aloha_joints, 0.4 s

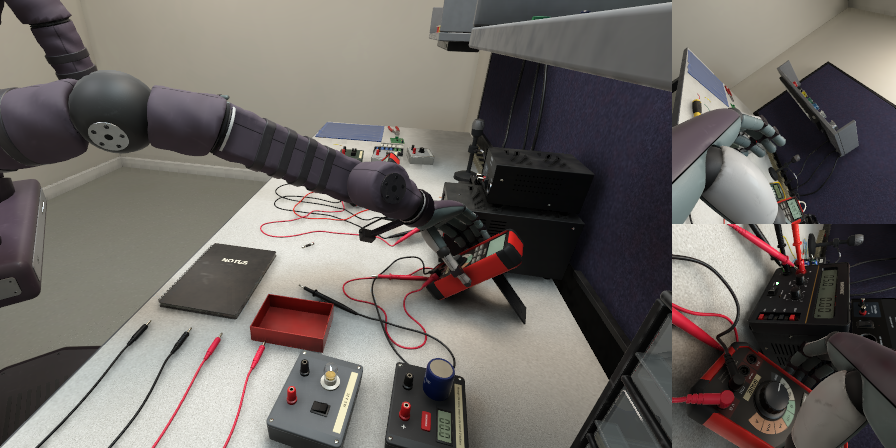R joints 27 61 8 50 -46 7 -42, 844 -599 835, 36 -63 -68, 87 50 0, 80, tips 15 -5 140, 21 90 141, 4 91 140, -12 91 136, -27 91 121. L joints -52 45 -41 139 5 -87 99, 593 59 1030, 61 -78 12, -78 -62 -6, 114, tips 15 24 137, 21 -109 141, 4 -109 141, -13 -110 136, -28 -111 118. Torso joints 457. Camera 324 -910 1206, 51 72 -47, 83 -56 3
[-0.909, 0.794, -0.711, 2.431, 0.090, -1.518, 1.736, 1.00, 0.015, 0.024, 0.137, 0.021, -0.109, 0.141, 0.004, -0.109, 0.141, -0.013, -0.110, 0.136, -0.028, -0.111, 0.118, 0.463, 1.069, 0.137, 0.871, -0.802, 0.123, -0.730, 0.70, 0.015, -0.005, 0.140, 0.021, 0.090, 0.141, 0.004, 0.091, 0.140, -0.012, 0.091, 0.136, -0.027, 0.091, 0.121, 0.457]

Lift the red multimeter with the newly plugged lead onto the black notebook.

[-0.908, 0.794, -0.711, 2.432, 0.089, -1.519, 1.736, 1.00, 0.015, 0.024, 0.137, 0.021, -0.109, 0.141, 0.004, -0.109, 0.141, -0.013, -0.110, 0.136, -0.028, -0.111, 0.118, 0.449, 1.036, 0.115, 0.906, -0.790, 0.119, -0.719, 0.56, 0.016, 0.033, 0.138, 0.021, 0.069, 0.139, 0.004, 0.078, 0.138, -0.012, 0.085, 0.136, -0.027, 0.088, 0.121, 0.457]
